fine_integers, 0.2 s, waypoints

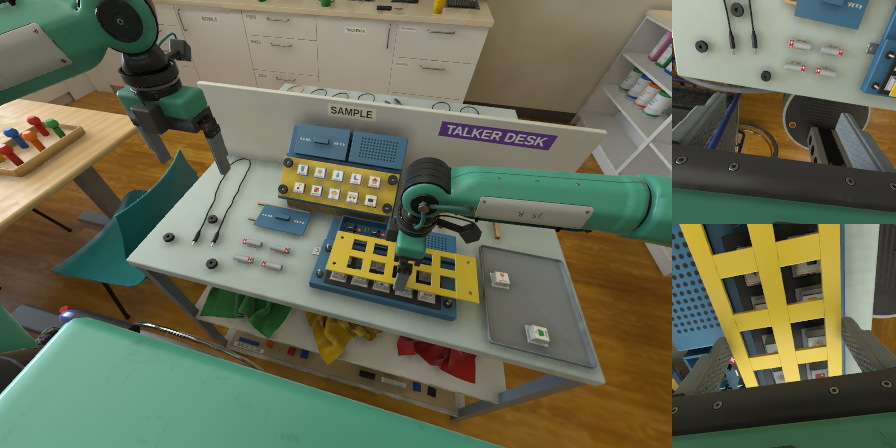R 471 -32 75, -1 -1 -100, -100 0 1, 107. L 445 365 278, 0 0 -100, 0 -100 0, 110. Base. Camera 130 22 568, 63 17 -76, 26 -97 0
47140,-3203,7525,22185,-22119,-20,10739,44544,36480,27767,31400,-2,-43,11000,0,0,0

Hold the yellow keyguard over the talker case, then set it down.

45926,-215,6725,22292,-22130,-84,10131,44547,36403,27796,31409,-2,-22,11000,-4,9,3
